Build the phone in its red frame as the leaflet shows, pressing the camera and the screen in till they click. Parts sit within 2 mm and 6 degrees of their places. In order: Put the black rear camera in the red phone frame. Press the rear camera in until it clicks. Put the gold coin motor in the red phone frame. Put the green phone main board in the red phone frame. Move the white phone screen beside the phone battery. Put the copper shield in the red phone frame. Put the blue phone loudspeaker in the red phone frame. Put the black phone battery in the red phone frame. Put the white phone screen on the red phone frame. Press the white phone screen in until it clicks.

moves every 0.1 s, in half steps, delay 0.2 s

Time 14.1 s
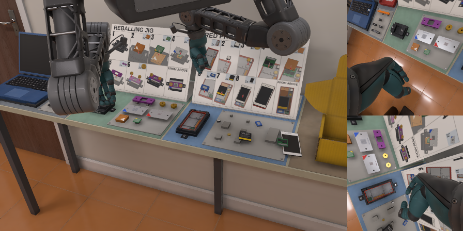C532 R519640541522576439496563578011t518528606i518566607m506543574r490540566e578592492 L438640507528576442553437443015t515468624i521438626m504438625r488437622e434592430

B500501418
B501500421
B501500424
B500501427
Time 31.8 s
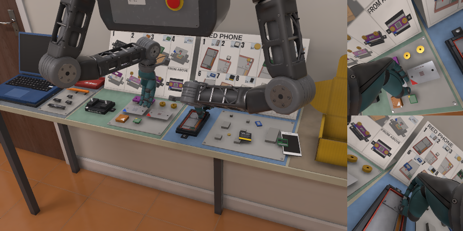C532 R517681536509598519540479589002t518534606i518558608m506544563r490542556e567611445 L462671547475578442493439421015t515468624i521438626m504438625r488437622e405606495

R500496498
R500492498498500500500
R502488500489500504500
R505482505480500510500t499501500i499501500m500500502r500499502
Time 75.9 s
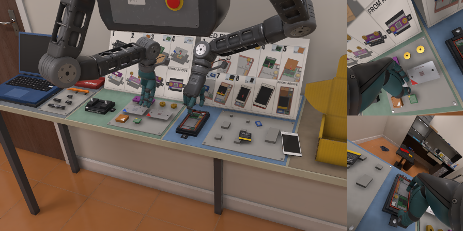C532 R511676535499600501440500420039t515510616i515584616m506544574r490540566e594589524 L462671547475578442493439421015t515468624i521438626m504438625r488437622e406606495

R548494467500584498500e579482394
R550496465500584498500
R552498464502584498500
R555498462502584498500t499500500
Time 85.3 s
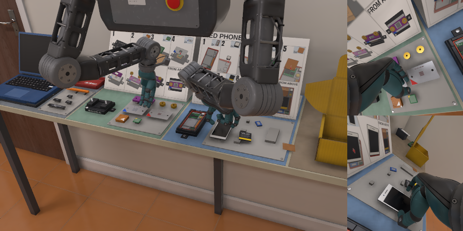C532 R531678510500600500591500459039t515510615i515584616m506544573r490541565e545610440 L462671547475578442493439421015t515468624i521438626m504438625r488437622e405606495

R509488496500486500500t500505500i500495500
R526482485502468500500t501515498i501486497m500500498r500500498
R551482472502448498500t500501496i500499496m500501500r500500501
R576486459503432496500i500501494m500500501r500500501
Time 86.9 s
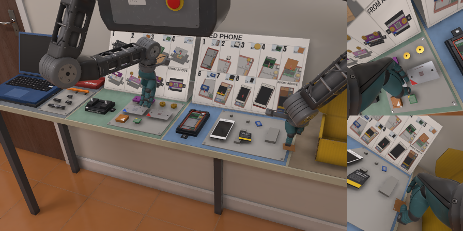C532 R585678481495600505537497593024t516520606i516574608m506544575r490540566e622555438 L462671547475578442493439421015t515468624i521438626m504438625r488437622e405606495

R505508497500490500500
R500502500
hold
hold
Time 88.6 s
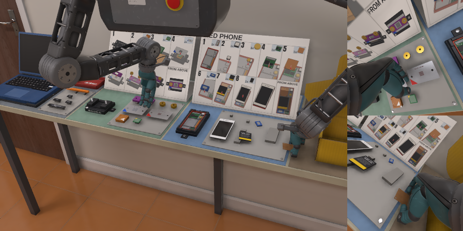C532 R586687480492600504523498597023t517520606i516574608m506544575r490540566e620559437 L462671547475578442493439421015t515468624i521438626m504438625r488437622e406606495

R500506502i500495500
Rt501504501i501495500
Ri501495500
Ri501495500
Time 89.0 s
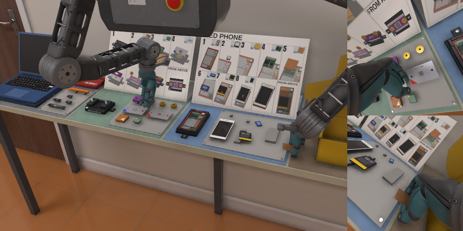C532 R586687479492600504523498597019t516522606i517569608m506544575r490540566e620559437 L462671547475578442493439421015t515468624i521438626m504438625r488437622e406606495

Rt500500501i500499499m500500499
Rt500502500i500497499r500500499
Rt499503499i500496498m500500497r500500497
Rt500504499m500500497
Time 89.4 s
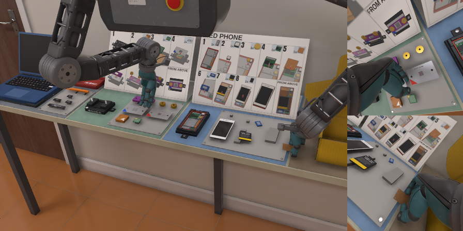C532 R586687479492600504523498597017t517522606i518566608m506544574r490540566e620559437 L462671546475578442493439421015t515468624i521438626m504438625r488437622e406606495

Rm500500497r500500497
Rm500500497r500500497
Rm500500497
hold
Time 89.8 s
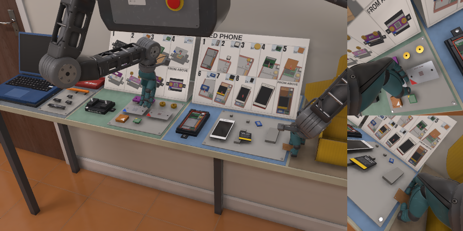C532 R586687479492600504523498597016t517524606i517567608m506544571r490540563e620559437 L462671546475578442493439421015t515468624i521438626m504438625r488437622e406606495

Rm500500498r500501498
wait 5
R501496504
R499486506500498498500
R490470510500492498500
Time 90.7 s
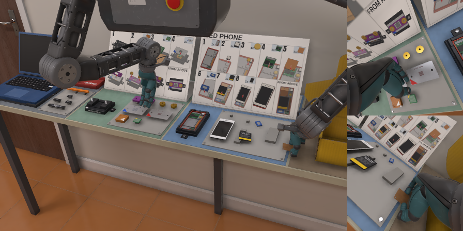C532 R586687479492600504523498597016t517524606i517567608m506544568r490541560e620559437 L462671546475578442493439421015t515468624i521438626m504438625r488437622e406606495

R478458516500484498500
R454456533499470496500
R430462553500458492500
R412470568500454492500
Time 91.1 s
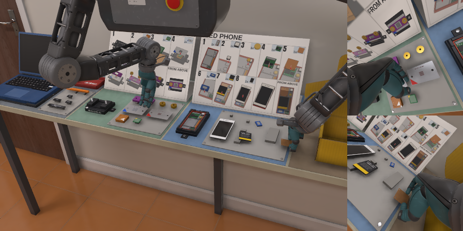C532 R584682481493600504518497598016t517524607i517567608m506544568r490541560e623555439 L462671547475578442493439421015t515468624i521438626m504438625r488437622e405606495

R406476570502454492500
R405482572502456492500
R405488572502456492500
R403492572501456494500
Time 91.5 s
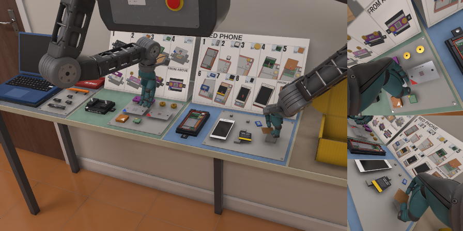C532 R568675493498600503488497599016t517524607i517567608m506544568r490541560e622557439 L462671547475578442493439421015t515468624i521438626m504438625r488437622e405606495

R403494572503456495500e481576531
R405496572503456495500
R405498572504456493500
R406502570503456495500
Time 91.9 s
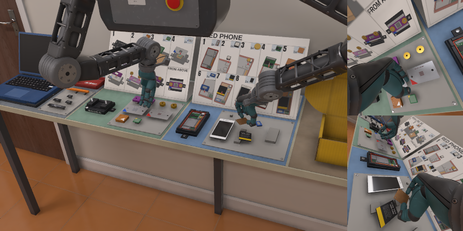C532 R549673508501600504459497591016t517524607i517567608m506544568r490541560e617571441 L462671547475578442493439421015t515468624i521438626m504438625r488437622e406606495

R404504570505456495500
R406506570505454495500
R408506569505454495500
R418510563505456495500
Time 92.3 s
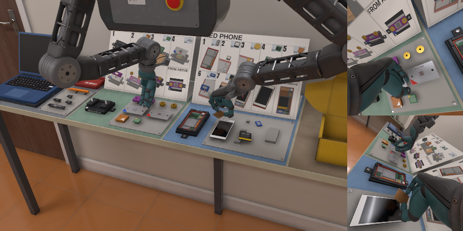C532 R530673523504600509433496574016t517524607i517567608m506544568r490541560e613588455 L462671547475578442493439421015t515468624i521438626m504438625r488437622e406606495

R430512553505460497500
R452516535504468499500
R473516521504478499500e493506556
R490518508t499502498
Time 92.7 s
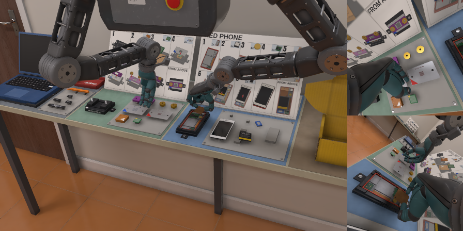C532 R513675536504599514413497550016t517524607i517567608m506544568r490541560e606599475 L462671547475578442493439421015t515468624i521438626m504438625r488437622e406606495

R497514504
R500512498
R500508498500500502500
hold
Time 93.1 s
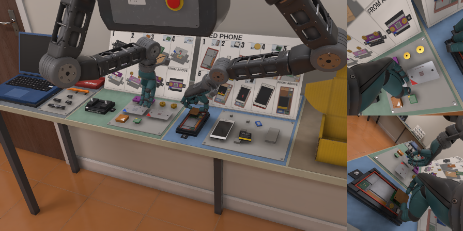C532 R509679539503599516409496541016t517524606i517567608m506544568r490541560e605600483 L462671547475578442493439421015t515468624i521438626m504438625r488437622e406606495

hold
hold
R498504500500496500500
R498508500500492500500
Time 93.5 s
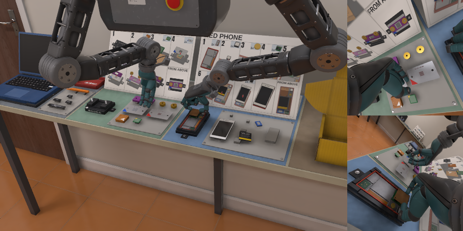C532 R509680538503599516409496541016t516524606i517567608m506544568r490541560e605600483 L462671547475578442493439421015t515468624i521438626m504438625r488437622e406606495

R498508500500492500500
R500506500
hold
hold
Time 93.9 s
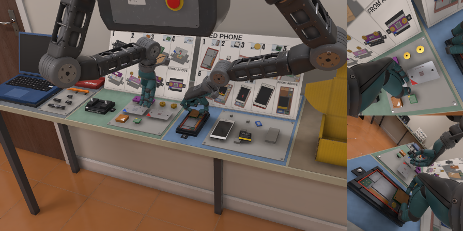C532 R509681538502599516407496537016t516524606i517567608m506544568r490541560e605600485 L462671547475578442493439421015t515468624i521438626m504438625r488437622e406606495

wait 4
R500502502
hold
R500502500
R500502500
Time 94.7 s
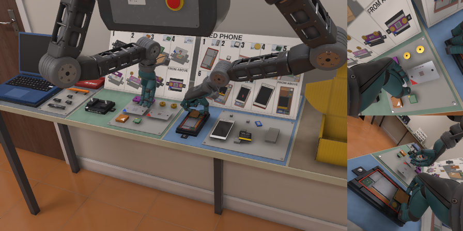C532 R509681538502599516407496537016t516524606i517567608m506544568r490541560e605600485 L462671547475578442493439421015t515468624i521438626m504438625r488437622e406606495

hold
R500502500
R500504500
hold
R500502500500500500500
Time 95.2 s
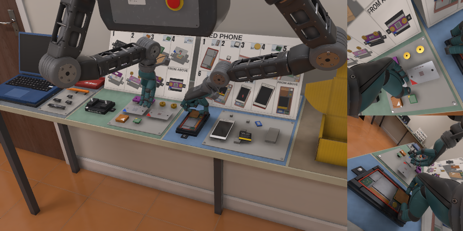C532 R509682539502599516407496537016t516524606i517567608m506544568r490541560e605600485 L462671547475578442493439421015t515468624i521438626m504438625r488437622e406606495

hold
hold
R500502500502500498500
R500502498503500496500
R500502498503500495500
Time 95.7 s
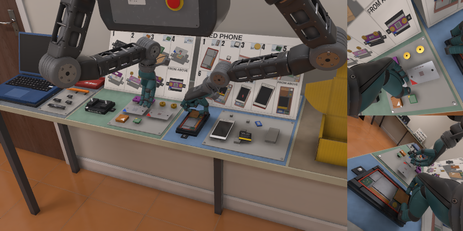C532 R509682539502599516407495537016t516524606i517567608m506544568r490541560e605600485 L462671547475578442493439421015t515468624i521438626m504438625r488437622e406606495

hold
hold
R500502500500500498500
hold
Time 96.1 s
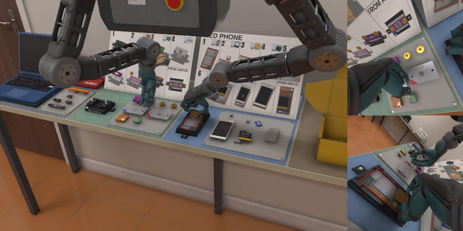C532 R509682538504598518407497537016t516524606i517567608m506544568r490541560e604601484 L462671547475578442493439421015t515468624i521438626m504438625r488437622e406606495

hold
Ri501496500
Rt500501500i500499500
R500500500t500499500i500501500
Rt499496500i499503500
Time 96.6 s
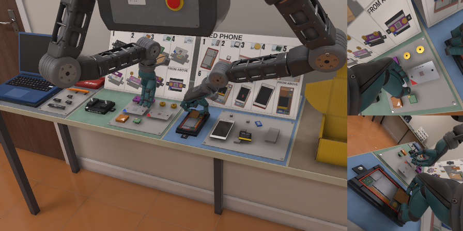C532 R509682538504598519407497537016t516524606i517567608m506544568r490541560e604601484 L462671547475578442493439421015t515468624i521438626m504438625r488437622e406606495

R500496500i500504500
R500490500
R502484500491502504500t501500500i500503500m500500501r500500501
R504482501480506506500t501501500m500500504r500499504
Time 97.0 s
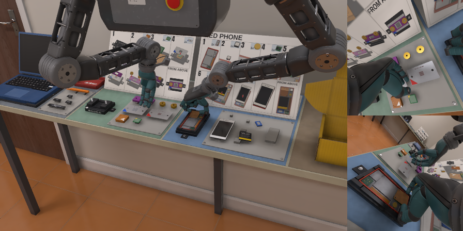C532 R509681538505598519407497537020t516521606i517569608m506544568r490541560e604601484 L462671547475578442493439421015t515468624i521438626m504438625r488437622e406606495

R505480505474506507500m500500505r500499505
R504482503474504507500m500500505
R502488500483502505500r500500503
hold
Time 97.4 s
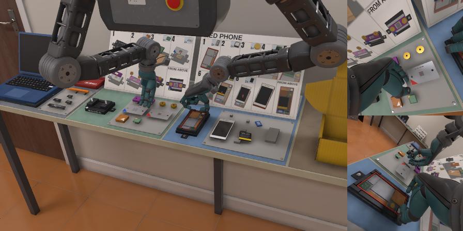C532 R509678538502600508408499540021t516521606i517572608m506543571r490540563e606598488 L462671547475578442493439421015t515468624i521438626m504438625r488437622e406606495

Rm500500501
hold
hold
hold
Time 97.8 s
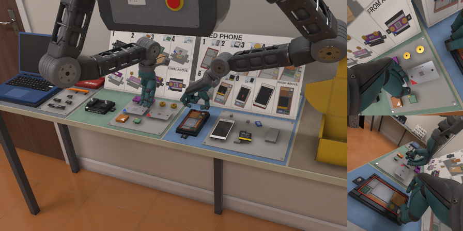C532 R510677538500600500409500541021t517521606i517572608m506544574r490540566e607597491 L462671547475578442493439421015t515468624i521438626m504438625r488437622e406606495

R504494499500510500500t500505500i500495500
R511488496500524500500
R525486489500544500500i500495500
R538486483500560500500
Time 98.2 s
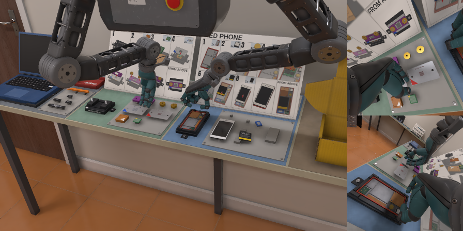C532 R511675538500600500412500547016t517525606i517569608m506543574r490540566e607597487 L462671547475578442493439421015t515468624i521438626m504438625r488437622e406606495

R552490476500572500500t501501500i500499500
R561492474502580498500t500500499i500497499
R565494471502582498500t501507497i502490496m500500497r500500498
R567494471502582498500t500502499i501496499m500500499r499500500e476488399
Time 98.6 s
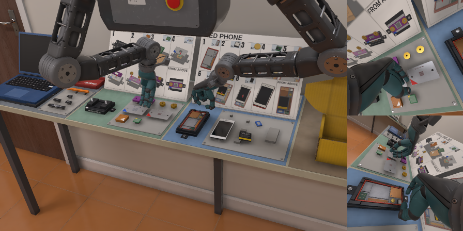C532 R518673535500600499437500578013t517527607i517567608m506543574r490540566e607599471 L462671547475578442493439421015t515468624i521438626m504438625r488437622e406606495

R569496471502582498500t500500501i499503501m500500501r500500501e475486415
R569498471502584498500i499506502m500500502r500500501e470488426
R570502470500584500500e468492436
R570502470500582500500
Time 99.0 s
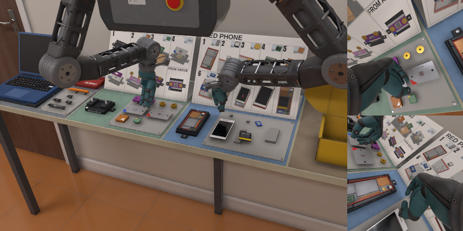C532 R532672529500600500490500599010t517529606i518564607m506543574r490540566e602596450 L462671547475578442493439421015t515468624i521438626m504438625r488437622e406606495

R570504470500582498500
R570504470500582498500
R568508469500584498500
R567510471500584498500e456512477
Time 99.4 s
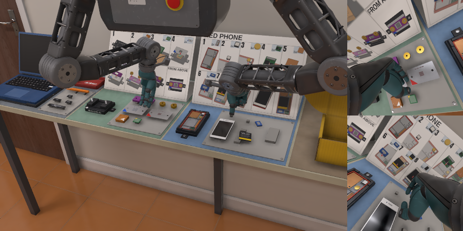C532 R546673523499600500545500589012t517528606i518566607m506543574r490540566e596595438 L462671547475578442493439421015t515468624i521438626m504438625r488437622e406606495

R563516472500582498500
R559518473500580498500
R548520477498570500500
R534522483498558500500
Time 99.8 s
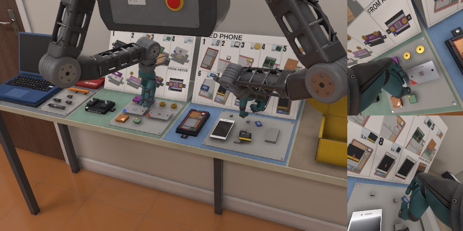C532 R560675517500600501587500550012t517528606i518566607m506543574r490540566e587596433 L462671547475578442493439421015t515468624i521438626m504438625r488437622e406606495

R522520490498542500500
R511516494500528500500e476516507
R504508499500514498500e491508506
hold
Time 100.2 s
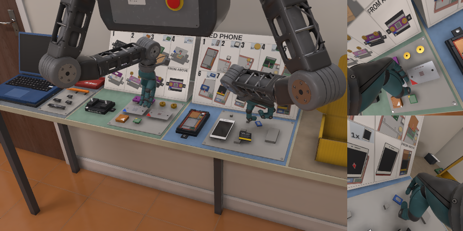C532 R566679514500600500599500515012t517528606i518566607m506543574r490540566e577600431 L462671547475578442493439421015t515468624i521438626m504438625r488437622e406606495

hold
hold
hold
R499512506500500502500
R500522512
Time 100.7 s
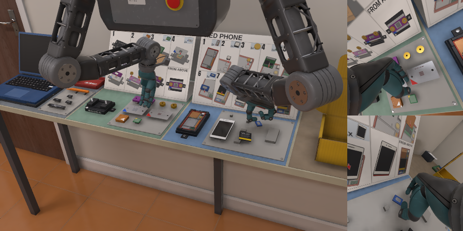C532 R566680514500600500599499511012t517528606i518566607m506543574r490540566e576601432 L462671547475578442493439421015t515468624i521438626m504438625r488437622e406606495

R500524510
R499520504
R500516498
R500512500
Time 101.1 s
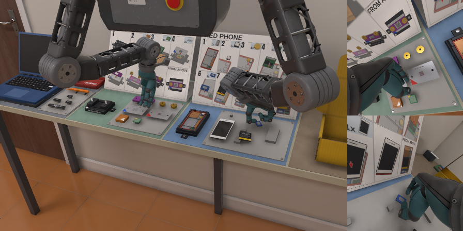C532 R566683516500600500599500511012t517528606i518566607m506543574r490540566e575603434 L462671547475578442493439421015t515468624i521438626m504438625r488437622e406606495

R500510500
R500512500
hold
R500506500
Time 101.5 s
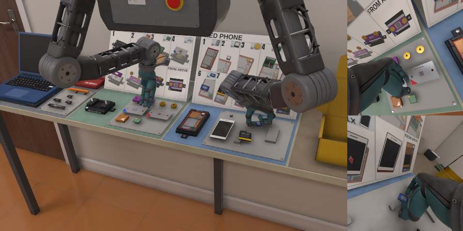C532 R566686516500600500599500511012t517528606i518566607m506543574r490540566e574604435 L462671547475578442493439421015t515468624i521438626m504438625r488437622e406606495

hold
Ri500501502
Rt501499501i499501502
R500502500t501504500i500496501
R500498500
Ri500496500
R498498500t500503500i501495500
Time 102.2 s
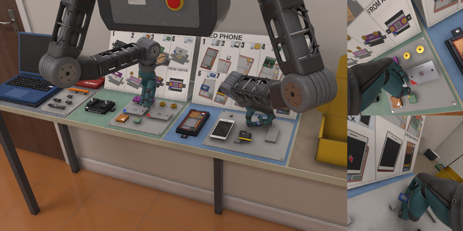C532 R566686516500600500599500511011t517528606i517565607m506543574r490540566e574604435 L462671547475578442493439421015t515468624i521438626m504438625r488437622e406606495

R500498500t500499500i500499500
Rt500500499i500498499m500500499
Rt500502498i500497498m500500497r500500497
Rt500502499
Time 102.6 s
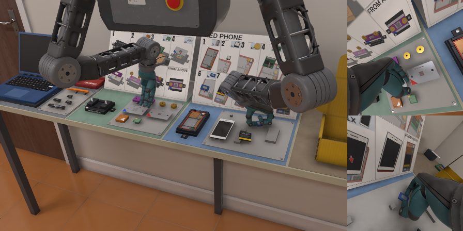C532 R566686516500600500599500511006t518531607i518562608m506543574r490540566e574604435 L462671547475578442493439421015t515468624i521438626m504438625r488437622e406606495

Rt500504499i501496499m500500497r500500497
Ri501494498m500500497r500500497
Rt500505498m500500497
R500500500t500506498i501493497m500500497r500500497
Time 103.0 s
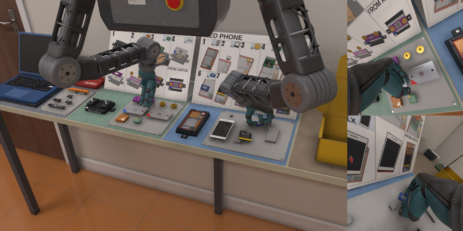C532 R566686516500600500599500511006t518531606i518562608m506543571r490540563e574604434 L462671547475578442493439421015t515468624i521438626m504438625r488437622e406606495

R500492500
R498482500m500500497r500501497
R492472498500494500500
R478464499500486500500
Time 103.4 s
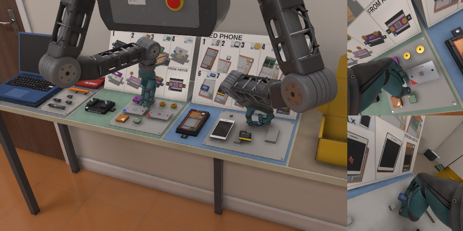C532 R566685516500600500599500511006t518531607i518561608m506543568r490540560e574603434 L462671547475578442493439421015t515468624i521438626m504438625r488437622e406606495

R449464500500472500500m500501498r500501498e513492495
R418468499500460500500e509496498
R398476499500454500500e496502501
R389484502500454500500t500506497m500501498r500501499e485508505
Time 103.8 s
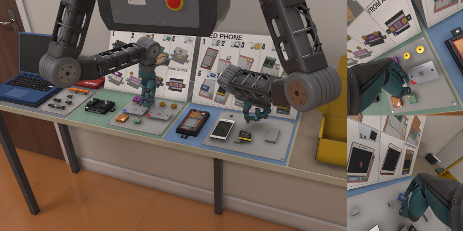C532 R561678516500600500598500521006t518531607i518561608m506544565r490541557e576602433 L462671547475578442493439421015t515468624i521438626m504438625r488437622e406606495

R387492501500454500500e478514510
R388496499500456500500e475516511
R386498499500456500500
R385500501500456502500
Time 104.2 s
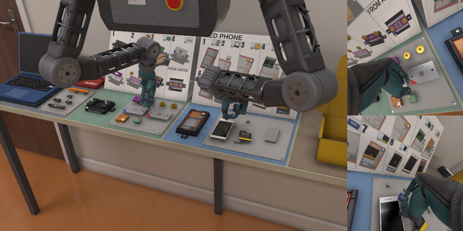C532 R540675516500600500586500551007t518531607i518561608m506545563r490543556e574603433 L462671547475578442493439421015t515468624i521438626m504438625r488437622e406606495

R388506499500454502500
R392510498500454502500
R406512499500458500500e481518525
R424514501502464500500
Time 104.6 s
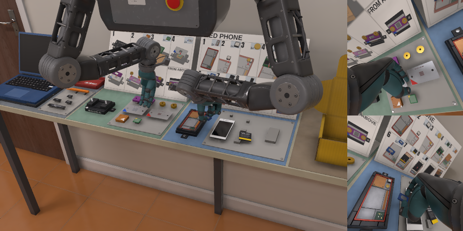C532 R517674515500600500566500575007t518531607i518561608m506545562r490543556e567607436 L462671547475578442493439421015t515468624i521438626m504438625r488437622e406606495

R453518500502474502500
R476518499500482502500
R492516500
R498514502
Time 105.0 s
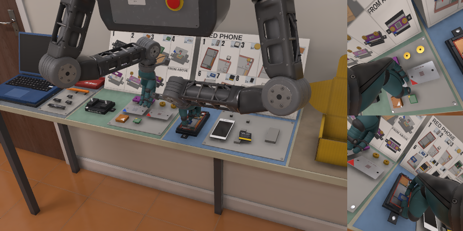C532 R501677515500600501545499589007t518531607i518561608m506545562r490543556e563610441 L462671547475578442493439421015t515468624i521438626m504438625r488437622e406606495

R500510500
R500508500
hold
hold
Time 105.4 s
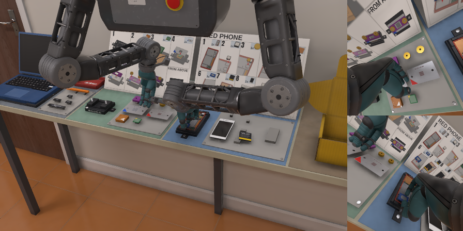C532 R500680515500600500541500591007t518531607i518561608m506545562r490543556e563610442 L462671547475578442493439421015t515468624i521438626m504438625r488437622e406606495

hold
R500500500499498504500
R500500502498496508500
hold
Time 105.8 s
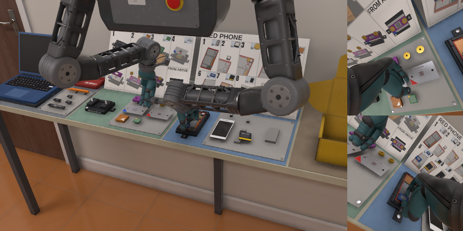C532 R500681515500600500541500591007t518531607i518561608m506545562r490543556e563610442 L462671547475578442493439421015t515468624i521438626m504438625r488437622e406606495

R502502502499498504500
R498504500
hold
R496502499498500502500
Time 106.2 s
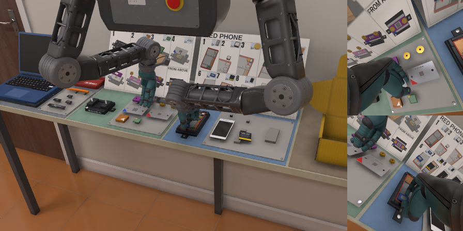C532 R499681516496600499539502592007t518531607i518561608m506545562r490543556e565610442 L462671547475578442493439421015t515468624i521438626m504438625r488437622e406606495

R494502499493500503500
R498504502489500506500
R500506502484500507500
hold
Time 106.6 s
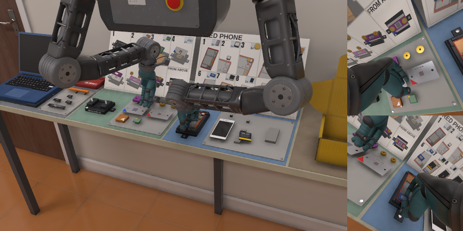C532 R499682515494600495539507592007t517531607i518561608m506545562r490543556e565610442 L462671547475578442493439421015t515468624i521438626m504438625r488437622e406606495

R500504502496500501500
hold
hold
R500502500t500503498i500497499
Rt500501500i500499500
